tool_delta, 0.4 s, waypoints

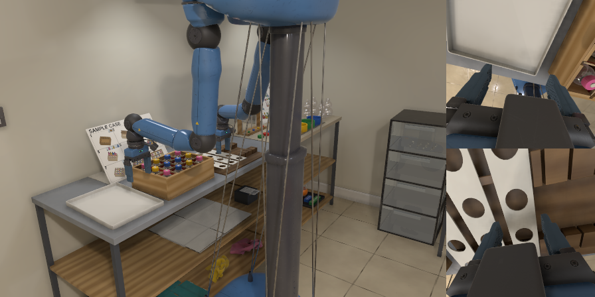R -17 679 2023, 0 100 1, 62 -1 78, 68. L -365 586 1445, 0 100 1, 54 -1 84, 94. Base. Camera 740, -1 32 95, 100 3 0

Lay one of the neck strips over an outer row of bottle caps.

R500500504 L500499504501500500500 B500500500
